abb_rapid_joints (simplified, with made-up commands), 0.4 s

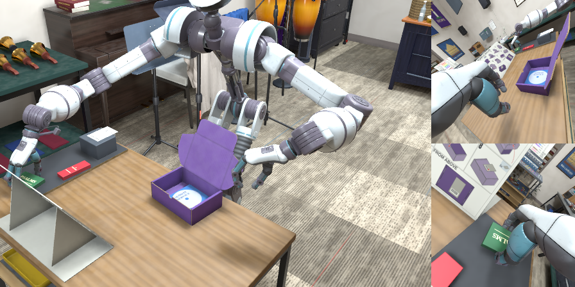R joints 77 40 -45 76 46 -62 19, 914 -340 832, 0 0 -100, 100 8 0, 72, tips 21 17 153, 30 106 154, 5 113 155. L joints 44 72 -5 95 114 -70 -53, 657 500 1019, 14 -22 -97, -54 80 -26, 30, tips 21 -33 153, 30 -83 154, 6 -83 155. Torso joints 445. Base. Camera 1652 1006 1841, -72 -46 -52, -55 83 2
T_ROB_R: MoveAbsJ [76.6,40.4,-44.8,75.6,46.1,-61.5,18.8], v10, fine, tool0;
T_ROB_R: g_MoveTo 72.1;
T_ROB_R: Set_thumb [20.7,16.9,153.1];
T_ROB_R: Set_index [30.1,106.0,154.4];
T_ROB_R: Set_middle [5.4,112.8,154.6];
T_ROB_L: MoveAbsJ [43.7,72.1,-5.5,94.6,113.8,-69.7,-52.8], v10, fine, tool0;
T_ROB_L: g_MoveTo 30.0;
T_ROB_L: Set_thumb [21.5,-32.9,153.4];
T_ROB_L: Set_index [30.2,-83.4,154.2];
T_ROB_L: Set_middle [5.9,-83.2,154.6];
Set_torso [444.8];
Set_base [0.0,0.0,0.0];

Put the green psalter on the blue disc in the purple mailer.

T_ROB_R: MoveAbsJ [76.9,40.9,-44.5,77.0,46.2,-62.8,19.3], v20, fine, tool0;
T_ROB_R: g_MoveTo 54.3;
T_ROB_R: Set_thumb [22.5,39.7,149.5];
T_ROB_R: Set_index [29.2,86.1,153.5];
T_ROB_R: Set_middle [6.3,98.2,152.7];
T_ROB_L: MoveAbsJ [43.2,72.3,-5.1,94.8,114.1,-69.5,-52.9], v10, fine, tool0;
T_ROB_L: g_MoveTo 29.9;
T_ROB_L: Set_thumb [21.8,-33.3,152.8];
T_ROB_L: Set_index [30.2,-83.5,154.2];
T_ROB_L: Set_middle [5.9,-83.6,154.7];
Set_base [-0.1,0.0,0.0];
